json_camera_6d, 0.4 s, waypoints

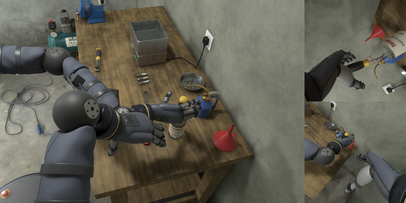R -44 101 561, -4 65 76, 90 -31 32, 96, tips 15 -12 123, 21 106 124, 4 106 125, -13 107 122, -28 104 102. L 103 -2 771, 54 -57 63, -84 -46 30, 88, tips 15 5 124, 21 -98 125, 4 -98 125, -13 -98 122, -27 -95 107. Camera 791, 4 -65 -76
{"right": {"position": [-0.044, 0.101, 0.561], "rotation": [-0.442, -0.693, 0.569, 0.896, -0.311, 0.317], "gripper": 0.096, "thumb": [0.015, -0.012, 0.123], "index": [0.021, 0.106, 0.124], "middle": [0.004, 0.106, 0.125], "ring": [-0.013, 0.107, 0.122], "little": [-0.028, 0.104, 0.102]}, "left": {"position": [0.103, -0.002, 0.771], "rotation": [-0.113, 0.687, 0.718, -0.837, -0.455, 0.304], "gripper": 0.088, "thumb": [0.015, 0.005, 0.124], "index": [0.021, -0.098, 0.125], "middle": [0.004, -0.098, 0.125], "ring": [-0.013, -0.098, 0.122], "little": [-0.027, -0.095, 0.107]}}

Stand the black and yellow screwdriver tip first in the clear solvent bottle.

{"right": {"position": [-0.044, 0.101, 0.561], "rotation": [-0.442, -0.693, 0.569, 0.896, -0.311, 0.317], "gripper": 0.096, "thumb": [0.015, -0.012, 0.123], "index": [0.021, 0.106, 0.124], "middle": [0.004, 0.106, 0.125], "ring": [-0.013, 0.107, 0.122], "little": [-0.028, 0.104, 0.102]}, "left": {"position": [0.094, 0.005, 0.764], "rotation": [-0.113, 0.687, 0.718, -0.837, -0.455, 0.304], "gripper": 0.087, "thumb": [0.015, 0.005, 0.125], "index": [0.021, -0.099, 0.125], "middle": [0.004, -0.098, 0.125], "ring": [-0.013, -0.098, 0.122], "little": [-0.028, -0.099, 0.105]}}
